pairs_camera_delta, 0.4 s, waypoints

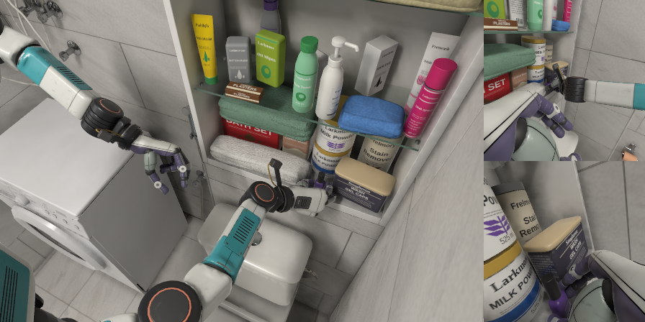R 210 66 876, 40 -23 89, 89 31 -32, 31, tips 15 25 122, 24 71 123, 6 71 123, -9 31 78, -19 32 70. L -158 56 751, 28 95 13, -94 30 -17, 30, tips 15 -25 122, 24 -70 123, 7 -70 123, -9 -31 78, -18 -32 70. Camera 1755, -6 -62 -78

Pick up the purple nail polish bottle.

R: position x=+0 y=+0 z=+1 rotation rx=+0.0 ry=+0.1 rz=+0.0 grip=-9 thumb thumb_x=+0 thumb_y=+3 thumb_z=+0 index index_x=+0 index_y=-5 index_z=+0 middle middle_x=+0 middle_y=-6 middle_z=+0 ring ring_x=+0 ring_y=+0 ring_z=+0 little little_x=+1 little_y=+0 little_z=+0 | L: position x=+0 y=+0 z=+0 grip=+1 thumb thumb_x=+0 thumb_y=+0 thumb_z=-1 index index_x=+0 index_y=+0 index_z=+0 middle middle_x=+0 middle_y=+0 middle_z=-1 ring ring_x=+0 ring_y=+0 ring_z=+0 little little_x=+0 little_y=+0 little_z=+0
